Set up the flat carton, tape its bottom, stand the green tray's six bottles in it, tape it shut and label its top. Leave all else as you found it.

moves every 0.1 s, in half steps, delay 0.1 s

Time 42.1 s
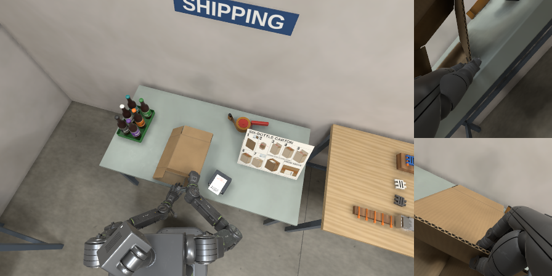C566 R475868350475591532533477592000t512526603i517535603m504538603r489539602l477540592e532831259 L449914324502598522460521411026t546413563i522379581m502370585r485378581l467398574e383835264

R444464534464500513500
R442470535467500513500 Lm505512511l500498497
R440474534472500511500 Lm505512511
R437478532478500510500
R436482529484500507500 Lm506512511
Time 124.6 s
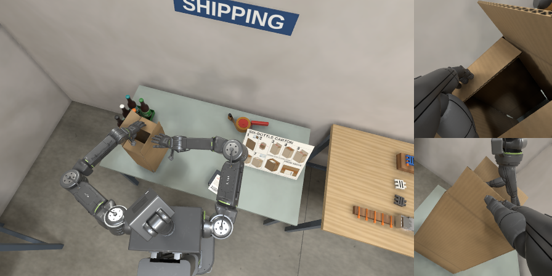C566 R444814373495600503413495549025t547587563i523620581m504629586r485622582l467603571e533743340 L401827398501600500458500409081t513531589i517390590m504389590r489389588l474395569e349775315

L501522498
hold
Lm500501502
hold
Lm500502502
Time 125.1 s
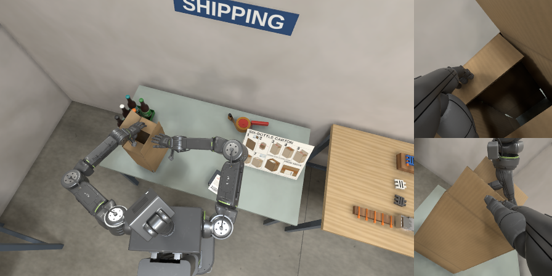C566 R444814373495600503413495549025t547587563i523620581m504629586r485622582l467603571e533743340 L401829399500600500457500410081t513531588i517390590m503389590r489389588l474395569e349776316

hold
hold
Lm500502502
hold
R502500501
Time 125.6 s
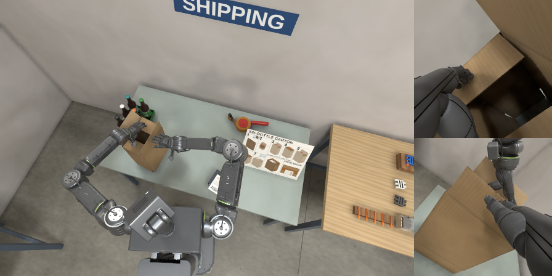C566 R444814373495600503413495549025t547587563i523620581m504629586r485622582l467603571e533743340 L401829399500600500457500410081t513531588i517390590m503389590r489389588l474395569e349776316

hold
Lt500499502
Lm500503502
hold
hold
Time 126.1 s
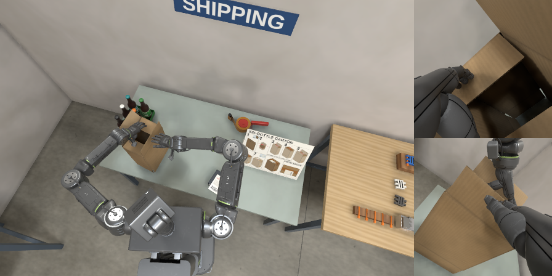C566 R444814374495600503413495549025t547587563i523620581m504629586r485622582l467603571e533743340 L401829399500600500457500410081t513531589i517390590m503389591r489389588l474395569e349776316

R496498502
R491498507
R485498510
R478500513
R473504514
R470508515 Lm500504502
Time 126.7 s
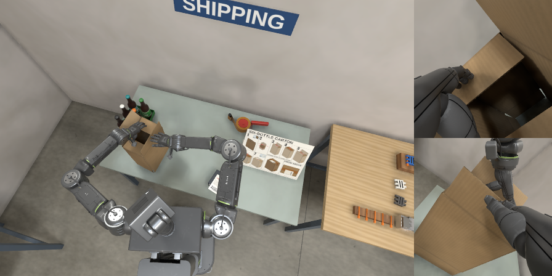C566 R442814375496600502413495549025t547587563i523620581m503629586r485622582l467603571e531744341 L401829399500600500457500410081t513531589i517390590m503389591r489389588l474395569e350776316

R471514513
R471518513
R474522512 Lt503500500
R475524511 Lt505500500m502502501
R479524508 Lt506500500
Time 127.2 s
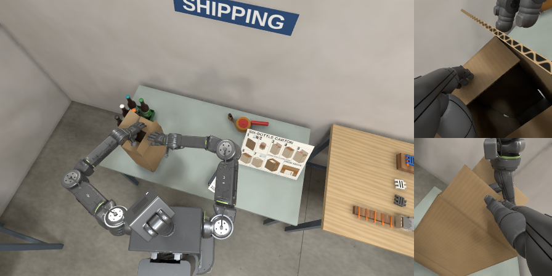C566 R437816378495600503413494549025t547587563i523620581m504630584r485622582l467603571e525747342 L401830399500600500457500410081t509531589i517390590m502391591r489389588l474395569e350776316

R482522506 Lm502501501
Rm500499502 Lm502500501
Lt504500500
Lm503499500
Rm500497504
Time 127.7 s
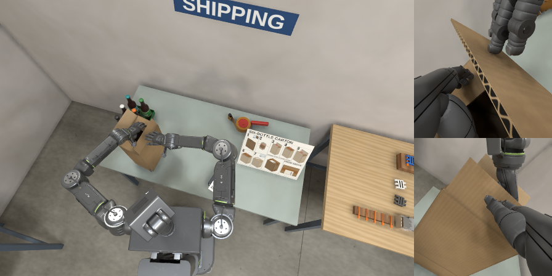C566 R434819379494600503413493549026t547587563i523620581m503631584r485622582l467603571e522749343 L400830399500600500457500410081t512531589i517390590m503391592r489389588l474395569e349776316

Rm500496504
Rm500495505 Lt504500501
Rm501496503
R508502495m501500499 Lm501499500
R517498491500498500500
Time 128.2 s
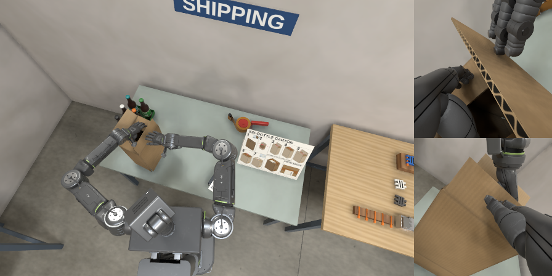C566 R433819379494600503413493549023t547587563i523620581m503626588r485622582l467603571e522750343 L401830399500600500457500410081t513531589i517390590m504390591r489389588l474395569e349777316

R529494487501496503500m501502498
R538490483502494504500m501502498 Lm500499500
R544486482503492507500m501503497
R546486481505492510500m500502499 Lt500499500m498499500
R541488483511494521500 L501496498t498499500
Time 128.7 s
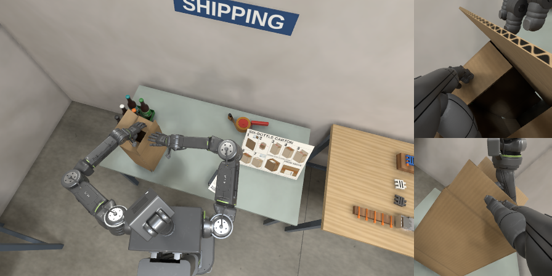C566 R439818377491600505412490547025t547587563i523620581m504628586r485622582l467603571e528749342 L401830399500600500457500410081t517532589i517390590m506389591r489389588l474395569e349777316

R530490485515496530500 L501488498t497499500m497500500
R512492491518498536500m499500500 L501476498t497499501
R497490498520500540500m500501498 L500466500
R482492506520500540500 L495458501t498500501m498500500
R471494513520500537500m500500499 L489452503m500501500
